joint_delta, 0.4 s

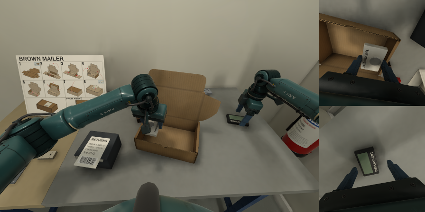R joints 64 52 -62 65 -103 88 -63, 539 -425 894, 2 7 -100, -95 31 1, 86. L joints 67 15 -70 98 -124 97 -125, 471 -4 951, 24 -8 -97, 33 95 0, 55. Torso joints 418. Base. Head -4 41. Camera 113 -7 1354, 75 -5 -66, -7 -100 0

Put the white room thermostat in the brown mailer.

R500500500500500500501500 L453491450441450410480496
